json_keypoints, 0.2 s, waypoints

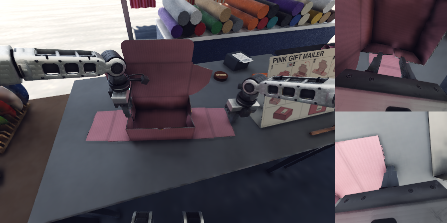R 488 -303 12, 0 0 -100, 9 -100 0, 0. L 478 160 97, 0 0 -100, -100 -6 0, 47. Base. Head 0 50. Camera 116 0 517, 64 0 -77, 0 -100 0
{"right": {"points": [487.7, -303.3, 132.0, 486.8, -293.3, 12.0, 488.6, -313.2, 12.0]}, "left": {"points": [478.1, 160.1, 217.2, 444.9, 158.2, 97.2, 511.8, 162.0, 97.3]}, "base": [0.0, 0.0, 0.000], "head": [0.001, 0.874]}

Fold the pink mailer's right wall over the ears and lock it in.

{"right": {"points": [487.2, -297.0, 130.5, 486.8, -286.8, 10.5, 488.7, -307.0, 10.5]}, "left": {"points": [475.9, 160.5, 206.2, 439.2, 159.4, 87.1, 506.3, 163.0, 85.4]}, "base": [-0.1, 0.0, 0.000]}
